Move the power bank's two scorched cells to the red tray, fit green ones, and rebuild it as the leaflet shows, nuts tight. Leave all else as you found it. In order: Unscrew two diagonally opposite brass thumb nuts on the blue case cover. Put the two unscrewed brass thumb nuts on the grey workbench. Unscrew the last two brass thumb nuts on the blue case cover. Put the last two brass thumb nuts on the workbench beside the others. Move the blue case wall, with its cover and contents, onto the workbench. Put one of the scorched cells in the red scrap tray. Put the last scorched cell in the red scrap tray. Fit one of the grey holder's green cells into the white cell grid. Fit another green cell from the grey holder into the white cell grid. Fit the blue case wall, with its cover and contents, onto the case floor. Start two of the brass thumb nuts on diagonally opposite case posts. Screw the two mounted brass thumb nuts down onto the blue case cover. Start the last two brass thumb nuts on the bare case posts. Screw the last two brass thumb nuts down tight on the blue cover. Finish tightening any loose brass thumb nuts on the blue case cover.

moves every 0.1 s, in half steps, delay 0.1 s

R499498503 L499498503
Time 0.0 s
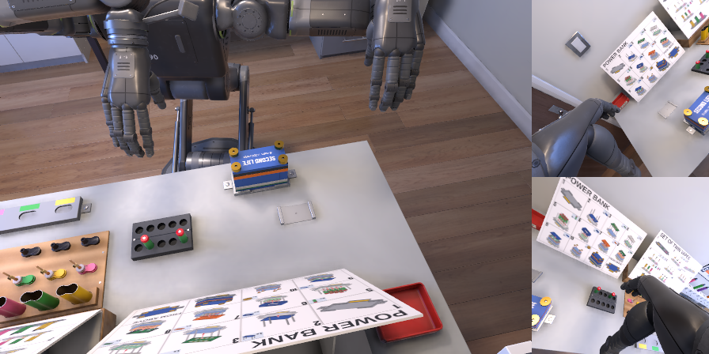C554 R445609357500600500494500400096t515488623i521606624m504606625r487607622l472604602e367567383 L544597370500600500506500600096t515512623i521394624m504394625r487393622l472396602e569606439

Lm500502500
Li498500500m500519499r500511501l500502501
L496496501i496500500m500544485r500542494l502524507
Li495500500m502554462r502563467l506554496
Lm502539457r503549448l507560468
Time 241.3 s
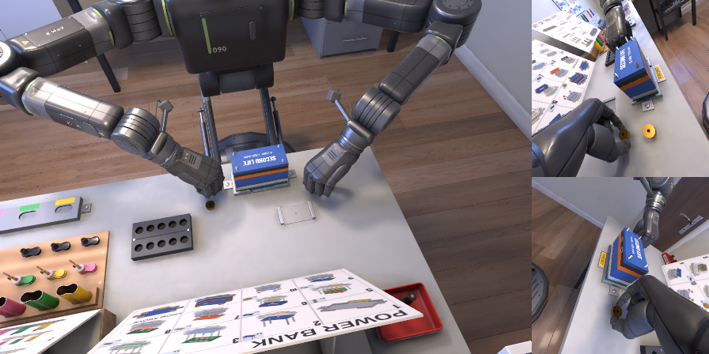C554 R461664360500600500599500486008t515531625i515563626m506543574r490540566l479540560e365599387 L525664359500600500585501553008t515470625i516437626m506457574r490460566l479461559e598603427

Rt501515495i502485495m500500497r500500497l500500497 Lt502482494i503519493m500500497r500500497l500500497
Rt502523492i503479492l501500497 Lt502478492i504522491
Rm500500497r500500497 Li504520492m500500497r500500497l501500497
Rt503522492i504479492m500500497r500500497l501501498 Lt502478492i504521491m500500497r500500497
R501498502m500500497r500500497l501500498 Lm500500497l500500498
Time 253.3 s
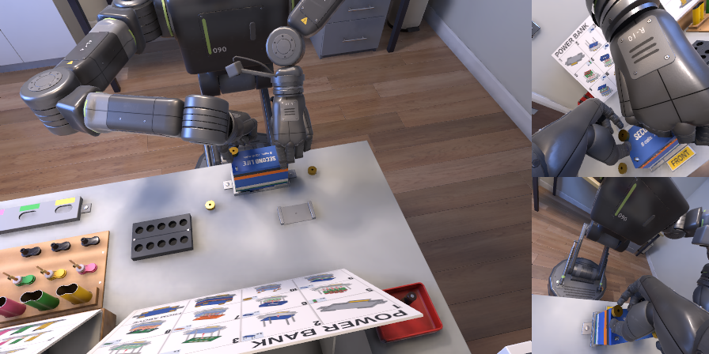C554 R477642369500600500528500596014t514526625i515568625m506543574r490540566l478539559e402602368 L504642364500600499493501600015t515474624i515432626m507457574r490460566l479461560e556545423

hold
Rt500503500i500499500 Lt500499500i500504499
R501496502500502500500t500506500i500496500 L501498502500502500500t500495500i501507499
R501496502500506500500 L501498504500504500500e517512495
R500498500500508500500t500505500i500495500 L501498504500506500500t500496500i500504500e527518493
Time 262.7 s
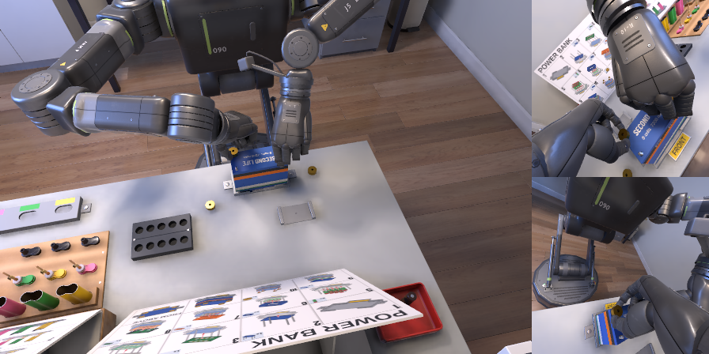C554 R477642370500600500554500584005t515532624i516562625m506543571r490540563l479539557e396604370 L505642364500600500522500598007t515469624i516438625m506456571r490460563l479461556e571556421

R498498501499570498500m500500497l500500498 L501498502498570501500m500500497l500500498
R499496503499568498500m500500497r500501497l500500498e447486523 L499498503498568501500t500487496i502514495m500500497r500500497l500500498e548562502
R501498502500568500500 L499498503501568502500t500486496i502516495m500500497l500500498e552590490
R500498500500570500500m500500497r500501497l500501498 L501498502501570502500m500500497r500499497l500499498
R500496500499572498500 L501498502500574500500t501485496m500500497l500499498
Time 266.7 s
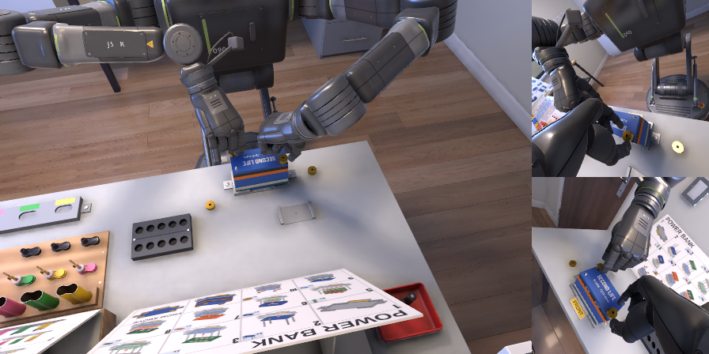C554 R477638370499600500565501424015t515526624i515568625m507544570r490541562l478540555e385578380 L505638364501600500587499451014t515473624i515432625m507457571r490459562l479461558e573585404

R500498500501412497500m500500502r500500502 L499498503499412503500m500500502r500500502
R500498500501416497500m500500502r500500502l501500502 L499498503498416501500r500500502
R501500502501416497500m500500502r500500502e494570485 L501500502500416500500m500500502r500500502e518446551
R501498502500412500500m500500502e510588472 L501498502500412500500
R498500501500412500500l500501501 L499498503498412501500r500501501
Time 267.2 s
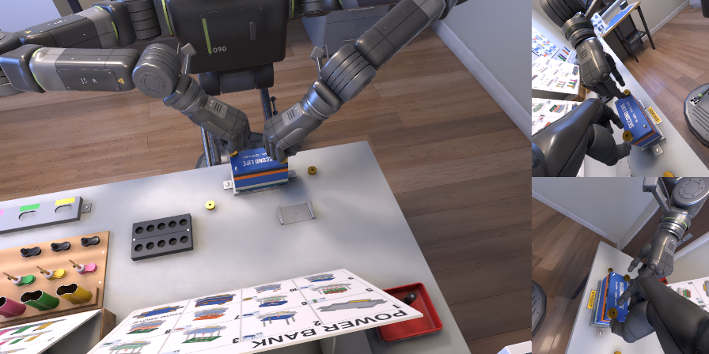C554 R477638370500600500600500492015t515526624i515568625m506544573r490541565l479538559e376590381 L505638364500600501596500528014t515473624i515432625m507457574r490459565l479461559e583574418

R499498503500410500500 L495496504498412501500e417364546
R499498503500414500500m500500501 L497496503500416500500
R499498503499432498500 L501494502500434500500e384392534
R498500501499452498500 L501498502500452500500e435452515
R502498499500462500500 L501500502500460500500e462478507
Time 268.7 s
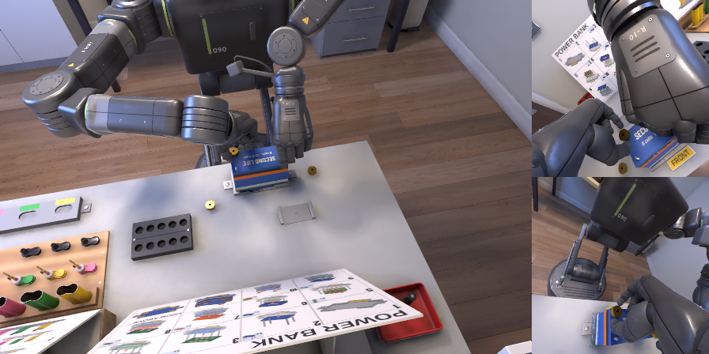C554 R477642370500600500528500596015t515526624i515568625m506544574r490541566l479539559e402604368 L505642364500600499494500600014t515473624i515432625m507457575r490460566l479461559e556545424

hold
hold
R501496502500502500500 Lt500501501
R501498502500504500500t500504500i500496500 L500496504500502500500t500497501i500505500e509506496
R500498500500506500500 L500496504500506500500t500496500e517512495
R500498500500506500500t500504500i500495500 L501498502500508500500t500494500i500505500e522516496
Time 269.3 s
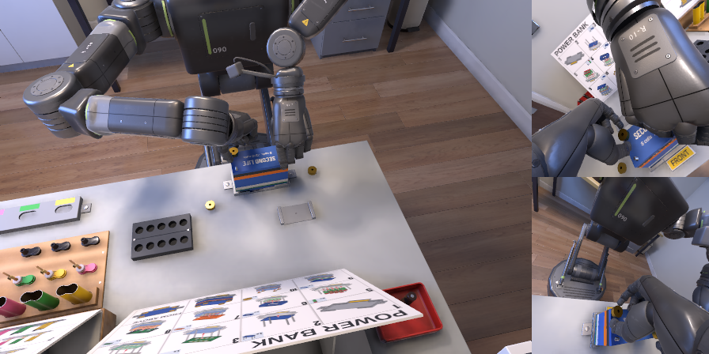C554 R477642370500600500528500596013t515527624i515567625m506544574r490541566l479539559e402604368 L505642364500600500493500600014t515474625i515433626m507457575r490460566l479461559e557546423

R501498502500508500500t500503500i500499500 L501500502500508500500t500495500i500501500e521518494
R501498502500510500500t500503501i500501500 L501498502500510500500t500500499i500503500e526520494
R501498502500514500500t501501500i501496499 L499498503500514500500t500494498i501509498m500500499r500500499l500500499e531522496
R499498503500528500500t501507498i502488497m500500498r500500499l500500498 L499500503500528500500t501487496i502515495m500500497r500500497l500500497e550538495
R499498503498542501500t501514495i502483495m500500497r500500497 L499498503500542500500t501483495i503518493l501500497e570556498
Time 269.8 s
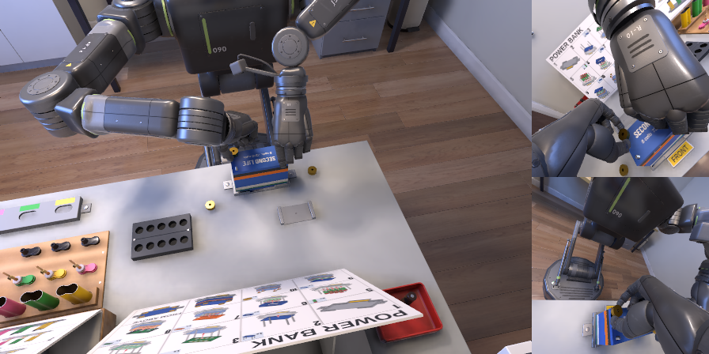C554 R477642369500600500537500593009t515531625i515565626m506544574r490541566l479539559e400604369 L505642364500600500503500600008t515470624i515437626m507457574r490460566l479461559e564551422

R498498501498558501500t501516495i502483495m500500497l501500497 L501498502500558500500i503517494m500500497r500500497e581568502
R500498500500568500500t502516495m500500497r500500497 L501498502500568500500t501483495i503517494m500500497r500500497l501499498
R500496500500570500500m500500497r500500497l501501498 L501498502500570500500m500500497r500500497l500500498
R498498501499568498500m500500497l501501498e447486523 L499498503498568501500t500484495m500500497r500500497l500500498e545552504
R500498500499570498500m500500497r500500497l500500498 L499496503498568501500m500500497r500500497l500500498e551584492
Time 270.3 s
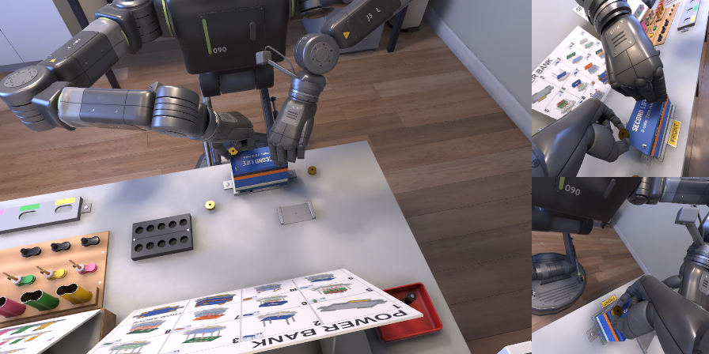C554 R477642370499600500578501563006t515532624i515562625m507544570r490541562l479539556e388603373 L505642364501600500552499586006t516468624i515438625m507456569r490460561l479460555e580564423

R500498500499570498500m500500497l500500498 L501498502500570500500e545598484
R500498500500570500500m500500497r500501497l500500498 L501498502500572500500m500500497r500499498l500499498
R498498501500572500500 L501498502500574500500
R499498503500574500500m500500497r500501498l500501498 L501498502500576500500m500500497
R501498502499574498500 L501498502500576500500m500499498r499499499l500499499
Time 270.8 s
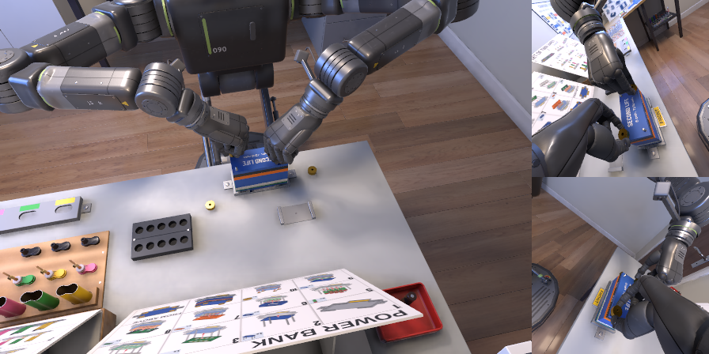C554 R477642369500600500600500504006t515532624i515562625m507544565r490541558l479540553e377597379 L505642364500600500592500539006t516468624i515438625m507456565r491460558l479459552e589585419

R500498500500576500500 L501498502500576500500e474536461
R500496500500576500500m500501499r500501499l500501499 L501498502500574500500
R501496502500574500500e527470491 L501498502500574500500r500498499
R501498502500574500500 L500498500500574500500
R500498500500576500500 L500498500500574500500e446508457
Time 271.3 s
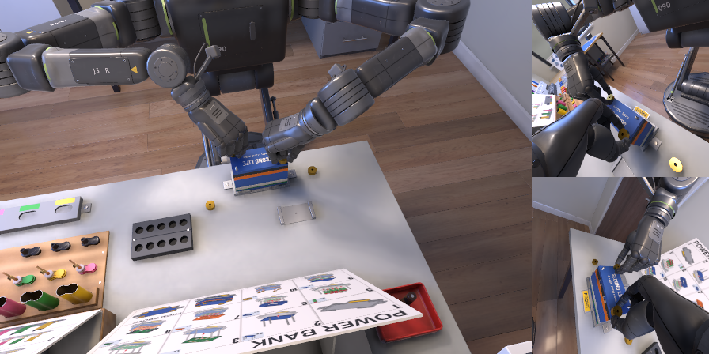C554 R477642370500600500581500441007t515532624i515562625m507545562r490542556l478542551e378589380 L505642365500600500596500472006t516468624i515438625m507455563r490458556l478458551e582595408

R501498502500574500500 L501498502500574500500
R501498502498574501500e573468479 L499498503499574498500
R501498502498574501500 L501498502499574498500e441498466
R500496500501574502500 L501498502500572500500e441488470
R501498502501574502500 L501498502499574498500
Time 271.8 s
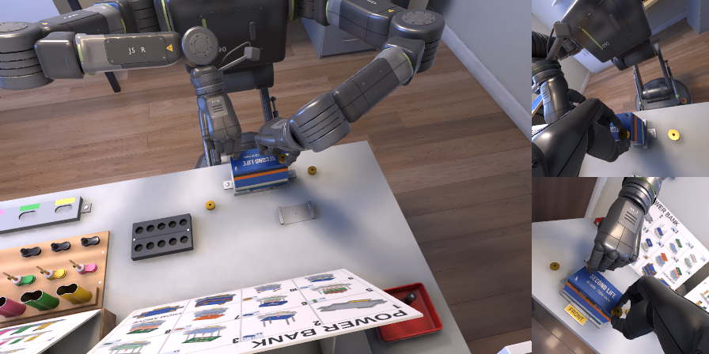C554 R477642370500600500527499404007t514531624i515561625m507545562r490542556l478542551e394581375 L505642364500600500558500418006t516468624i515438625m507455563r490457556l478458551e567596398

R501498502500574500500 L501498502499574498500
R501498502500574500500e575468500 L499498503499574498500e446480483
R501498502501564502500e565452513 L499496503500562500500e453460491
R501496502501550502500t504516495r500501500e550452517 L501496502500548500500e464462495
R499498503500530500500 L501498502500530500500
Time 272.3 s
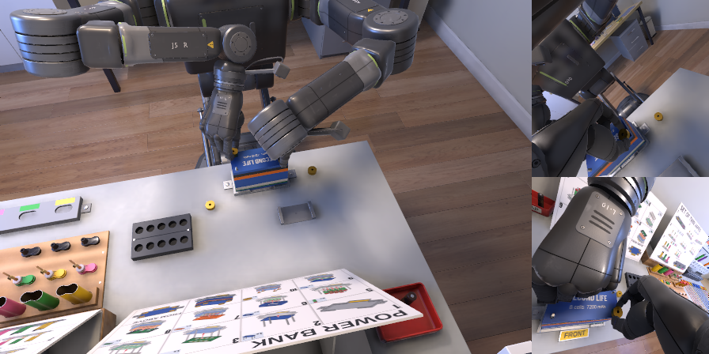C554 R477642369500600500463500407007t513531624i515561625m507545562r490542556l478542551e413574374 L505642364500600500497500400006t516468624i515438625m507455563r490457556l478458551e553591393

R500498500500512500500
hold
hold
R501496502i502487495 L499496503t500486495i503516495
R499494503t502507498i501494498 L499494503t500493498i501507498
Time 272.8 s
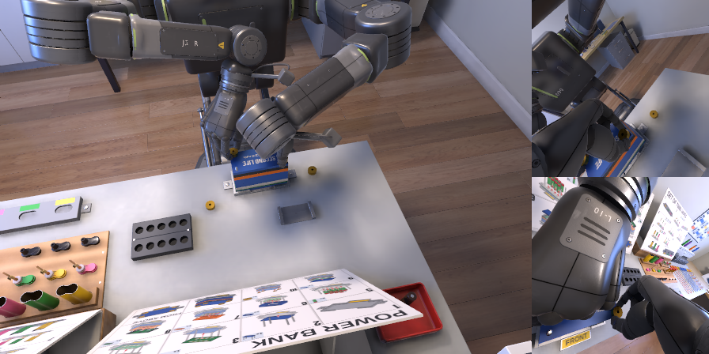C554 R477642369500600500451500413007t514531624i515561625m507545562r490543556l478542551e417571375 L505642364500600500484500401006t516468624i515438625m507455563r490457556l478458551e551589393

R499488503500496500500t500499500i500501500 L501488502500494500500t500501500i499500500
R501482502500486500500t500499500e485488506 L501482502500486500500i499499500
R501478502500460500500t500499500i500501500e463488509 L499478503498462501500t500501500i500498500e516486509
R499482503500434500500t500498500i500502500e436498506 L499482503498436501500t500502500i500498500e536490514
R499488503500414500500t500496500i499505500m500499505r500498503l500499504e412514507 L501488502500412500500t500505500i500496500m500500502r500501504l500502502e555496523
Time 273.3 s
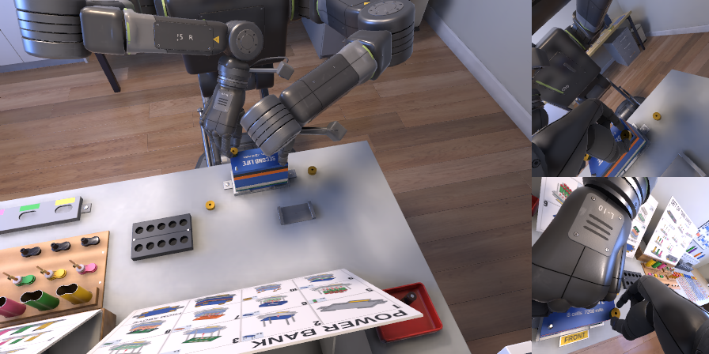C554 R477639369500600500463500407009t514530624i515562625m507545562r490543556l478542551e413569376 L505639364500600500497500400008t516469624i515437626m507455563r490457556l478458551e553587394

R499494503500402500500m500499504r500497504l500499503e396528509 L501492502500400500500m499501507l501503503e568498531
R499496503502396499500i500503500m500499507r500498507l501498505 L501496502500396500500m499500505r500503504l501502505e576492538
R499496503501394497500l500499502 L501496502501396502500m500500503r500501505
R499498503499400498500t501500500m499500504r500500504l500500502e407548520 L501496502499400503500m500500502r500501505l500500503e577488553
R501500502499406498500m499501503l500500502 L501498502498404501500m500500502r500500504e569476559
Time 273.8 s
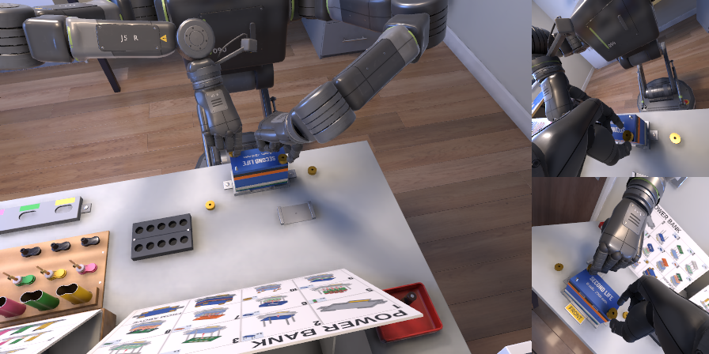C554 R477638370499600501547501412015t514526624i515568625m507543569r490540563l478540556e388576379 L505638364501600500574499433015t516474624i515432626m506456569r490460562l479461556e570585402

R501498502501412497500m500500502r500500502 L501498504498410501500m500500502l500500502
R500498500501414497500m500500502 L501498504499414503500m500500502e543468554
R500498500500414500500m500500502l501500502 L501498502499414503500m500500502r500500501l500500502
R500498500500414500500m500500502e501574480 L499498503498414501500m500500502e514440550
R501498502501414497500 L499496503498414501500m500500502e490414549
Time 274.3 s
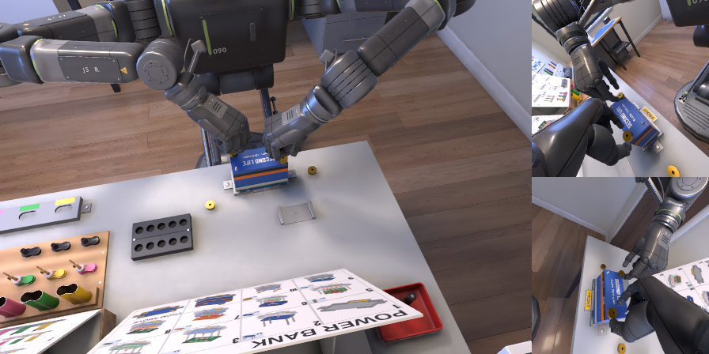C554 R477638370499600500597501474015t515526624i515568625m506544573r490540566l478540558e376587381 L505638364501600500600499509015t515474624i515432626m506456572r490460566l478461559e583577417

R499502503502412499500e534562471 L497498503500412500500m500500502
R499498503500410500500 L497498503500414500500
R498498501500420500500 L499496503498422501500
R498500501499440498500 L501496502498440501500e392406531
R501498502499454498500 L501496502500454500500e437458515
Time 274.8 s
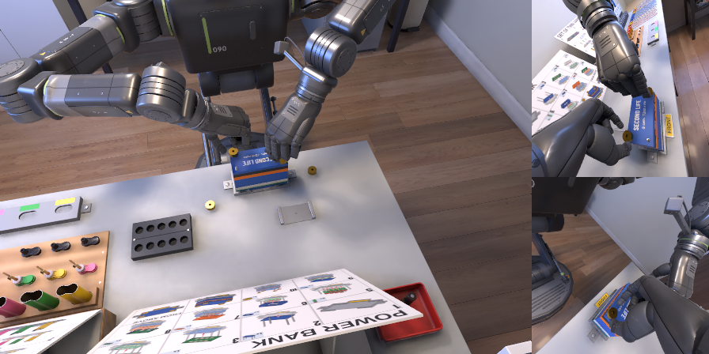C554 R477638370500600500587500549015t515526624i515568625m506543574r490540566l479540559e384601374 L505638365500600500566500575015t515474624i515432626m507456574r490460566l478461560e567547429

R503498501500460500500 L501500502500460500500e463480504
R503498501499462503500 L502498499500460500500e463482504
R501498502498462501500 L500496500500460500500e470488499
R501500502498450501500 L499500503500448500500e487502488
R501504502500440500500e554492485 L499504503498438501500e500516472
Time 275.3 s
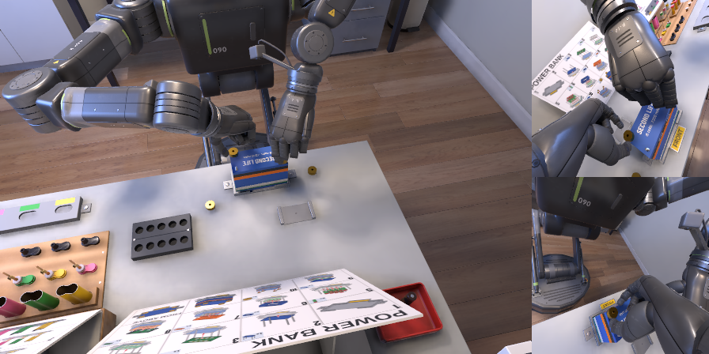C554 R477638369500600500563500578015t515526624i515568625m506543574r490540566l479540559e393604371 L505638364500600500533500594015t515474624i515432626m507456574r490460566l478461560e555539431

R501512502501448502500 L500510500498446501500e504524466
R501514502500466500500 L500514500500464500500e506524467
R499516503500482500500 L499516503500482500500e506522472
R499512503498490501500 L499512503500492500500e509518479
L499506503500496500500e506512487
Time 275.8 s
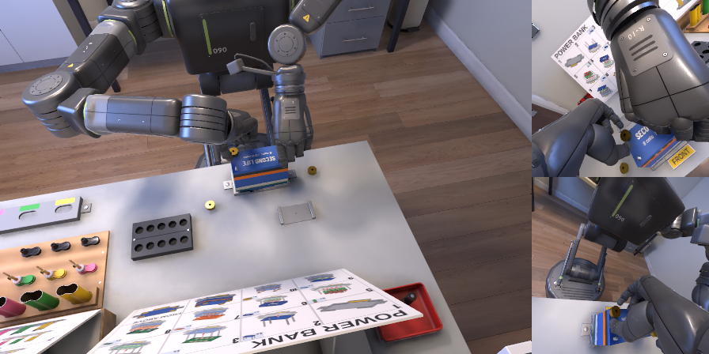C554 R477641369501600501529499596015t515526624i515568625m506543574r490540566l479540559e402604368 L505641364500600500495500600015t516474624i515432626m507456574r490460566l478461560e556544424

hold
hold
hold
R500500500500504500500t500505500i500495500 L499498503500504500500t499496500i500506500
R500500500500506500500 L500500504500506500500e519514494
R499500503500508500500t500505500i500495500 L501500504500506500500t499496500i500506500e527520491
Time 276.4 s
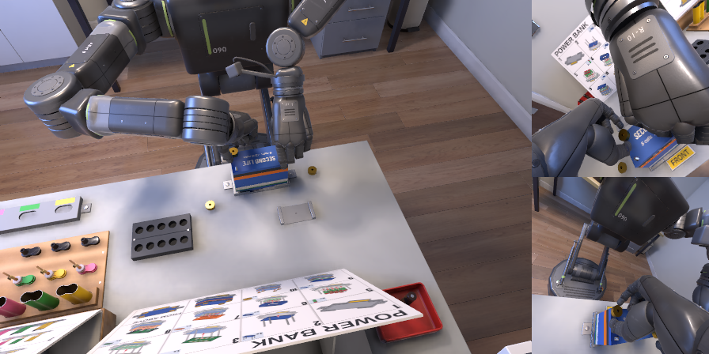C554 R477642369500600500528500596013t515527624i515567625m506543574r490540566l479540559e402604368 L504642364500600500494500600014t515474624i515434626m507456574r490460566l478461560e557546423

R499498503500508500500t500504500i499500500 L501498502500508500500t500496500i500502499e527520493
R499498503500510500500t500504500i500501500 L501498502500510500500t500499500e524518495
R501498502500514500500t500505498i501492498m500500499 L499498503500516500500t501495499i502509498r500500499l501500499e531522496
R501498502500528500500t501510497i502485496m500500497r500500497l500500498 L499498503500528500500t501489497i502515496m500500497r500500497l501500497e551536497
R499498503500542500500t502515495i503481494 L501498502500542500500t502483495i503519494e570556498
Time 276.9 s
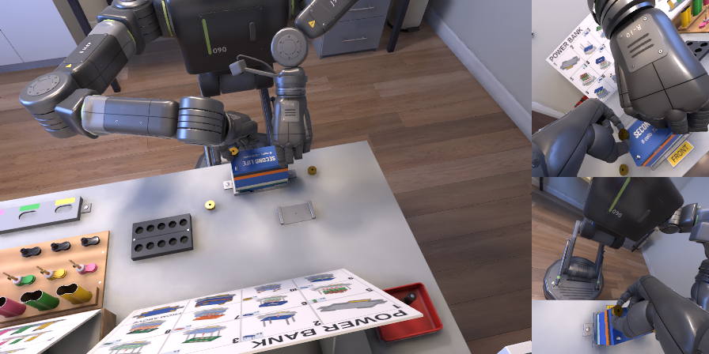C554 R477642369500600500537500593007t515532625i515565626m506544574r490540566l479540559e400604369 L505642364500600500503500600009t515470624i515437626m507456574r490460566l479461559e564551422

R499496503500558500500m500500497r500500497l501500497 L501498502500556500500m500500497r500500497l501500497e582570501
R500496500500568500500t503516494m500500497r500500497 L501498502500566500500t501484495i503518494m500500497r500500497l501499497
R500498500500570500500m500500497l500500498e442486523 L501498502501570502500m500500497r500500497
R498498501499568498500t502516495m500500497r500500497l500500498 L499498503499570503500t499484495m500500497r500500497l500500498e541546505
R498496501499568498500m500500497l500500498 L499498503498570501500m500500497r500500497l500500498e552580494
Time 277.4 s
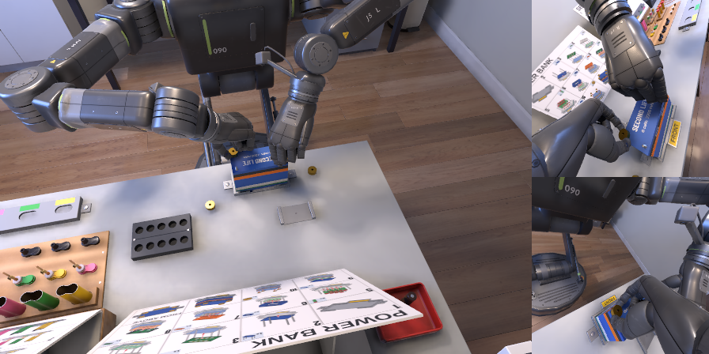C554 R477642369499600500578500563006t515532624i516562625m507544569r490540561l479540555e387603373 L505642364501600500551499586006t517469624i515439626m507456569r490460561l479460555e580564423

R500496500500570500500m500500497r500500497l500501498 L501498502500570500500e547602483
R500496500500572500500 L501498502500572500500m500500497r500499498l500499498
R499496503498574501500t503516495m500500497r499501498l500501498 L501498502500574500500
R499498503500574500500 L501498502500574500500m500500497r499499499l500499499
R501498502499574498500 L501498502500576500500
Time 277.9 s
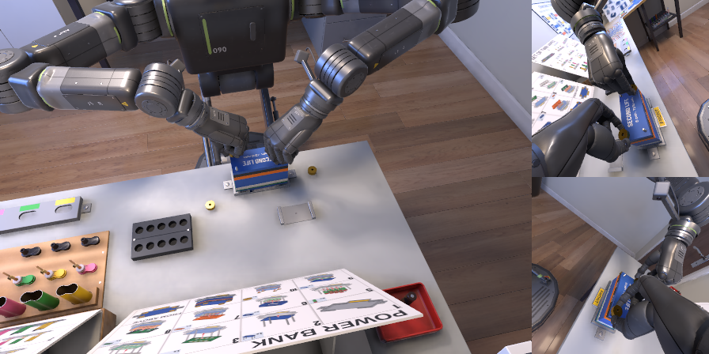C554 R477642369499600500600501504006t515532624i516562625m507544565r490540558l479541552e377597379 L505642364500600500592500539006t516469624i515439626m507456565r491459558l479460552e589585419

R500496500499574498500m500501499r500501499l500501499e500464506 L501498502498576501500m500499498r500499499l500499499e474538461
R498496501500574500500 L501498502498576501500
R501498502500576500500 L501498502500574500500e456518455
R501498502500576500500r500502499 L500498500499574498500i503519493r499499499
R501496502500574500500 L500498500499574498500
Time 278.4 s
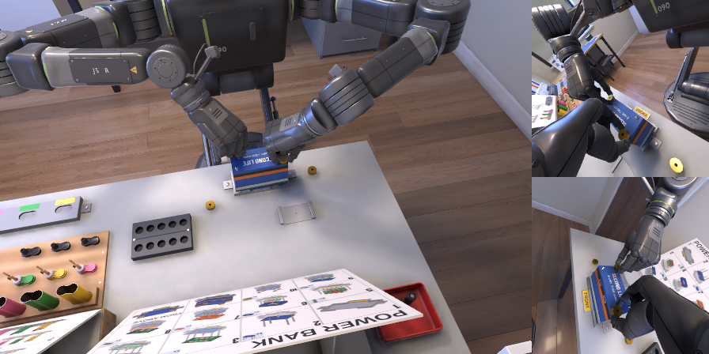C554 R477642370500600500581500441006t515532624i516562625m507545563r490542556l478542551e378588380 L505642365499600500596501472007t515468624i515439626m507455562r490458557l478458551e582594409

R500496500500574500500 L501498502499574498500e442508457
R501498502501574502500 L501498502500574500500
R501498502501576502500e581468481 L499498503500574500500e438494464
R501498502498576501500 L501498502499574498500
R500496500498574501500 L501498502499574498500e439492471
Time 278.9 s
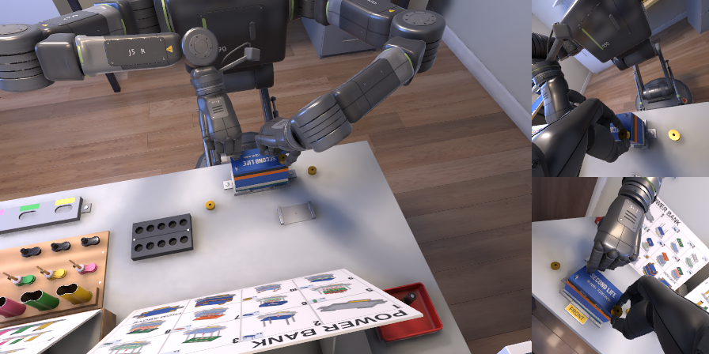C554 R477642370500600501526501404006t515532624i516561625m507545563r490543556l478542551e394582374 L505642364499600500558501418007t515469624i515439626m507455562r490458556l478458551e567596398

R500498500500574500500 L499498503499574498500
R501498502501574502500e574466502 L499498503499572498500e446478483
R499498503501564502500e564450513 L499498503499562498500e452464489
R499496503500550500500e548452517 L500498500499548498500e464462497
R499496503500530500500 L499498503500530500500
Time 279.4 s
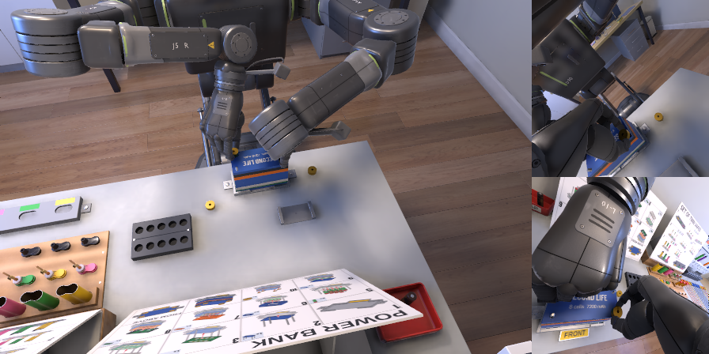C554 R477642370500600500463500407007t514531624i516561625m507545563r490543556l478542551e413574374 L505642364500600500497500400007t515469624i515439626m507455562r490458556l478458551e553591393

R500496500t505518494i502486495
hold
hold
R501496502500500500500t503516495i501487496 L501496502t500485495i503516494r500499500
R500494500t501507498i500494498 L501494502t499493498i501507498
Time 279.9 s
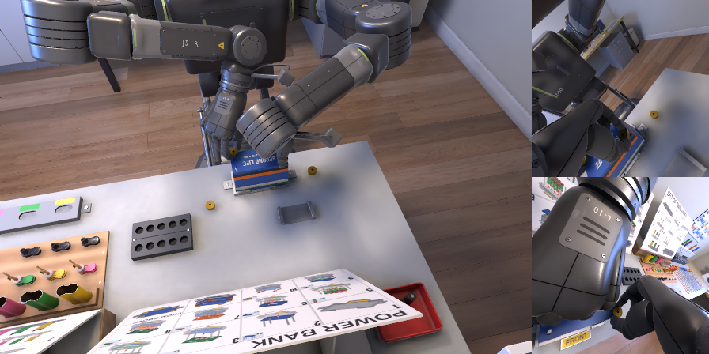C554 R477642370500600500451500413007t515531624i516561625m507545563r490543556l478542551e417571375 L505642364500600500484500401007t515469624i515439626m507455562r490458556l478458551e551589393

R500488500500494500500t499500500i501500500 L501488502500494500500t500501500i500499500r500501500
R499482503500484500500t500499500i501501500e483488507 L499482503500486500500r500501500
R500480504500460500500t500499500i500501500e463488509 L499480503498462501500t501501500i500498500e516488509
R499482503500436500500t500498500i500502500e438498508 L499484503498436501500t501502500i500499500e534490514
R500488500502416499500t500496500i499504500m500499504r500498504l501498502e412512507 L501488502500414500500t500505500i500494500m500500502r500501502l500500502e552492522
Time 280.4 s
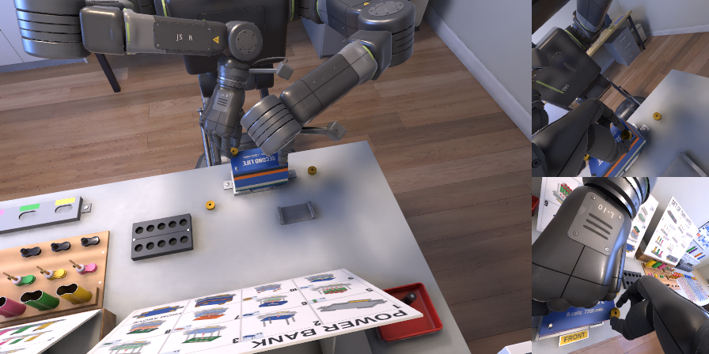C554 R477640370500600500464500407009t515530624i516562625m507545563r490543556l478542551e413569376 L505640364500600500497500400009t515470624i515438626m507455562r490458556l478458551e553588394

R501494502502402499500i499504500l500499503e396528509 L501492502500400500500t499503500m500501507r500501506l500501503e568496531
R499496503499396498500m499500507r500498507l501498506 L500494500500396500500m500501505l501502506e579494541
R499496503499394498500m499500506l500499504 L501496502501394502500i500499500m499500506l500501504
R499496503499400498500i500501500m500500505r500500504l500500502 L501496502499400503500m499500502r500500502l500500502e575484554
R499498503500406500500m500499503r500500502l500500502 L501498504499406503500m500500502r500500502l500500502
